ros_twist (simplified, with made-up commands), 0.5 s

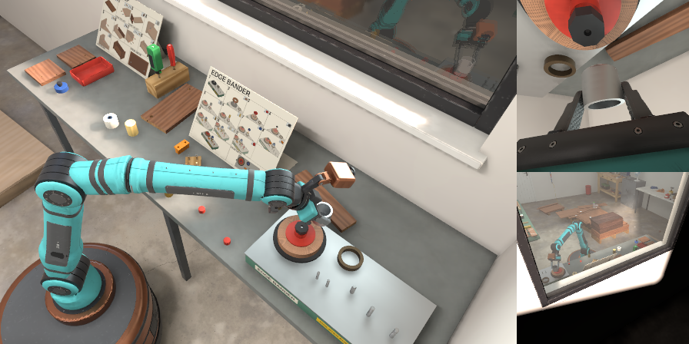R 620 -692 194, 53 -39 -76, 60 80 0, 56. Base. Camera -23 -933 1175, 51 38 -77, 62 -79 2

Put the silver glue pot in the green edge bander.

twist: {linear: {x: -0.005, y: -0.181, z: -0.091}, angular: {x: -0.01, y: 0.00, z: -0.09}}
gripper: {position: 0.046}
cmd_vel: {linear: {x: 0.000, y: 0.000}, angular: {z: 0.000}}
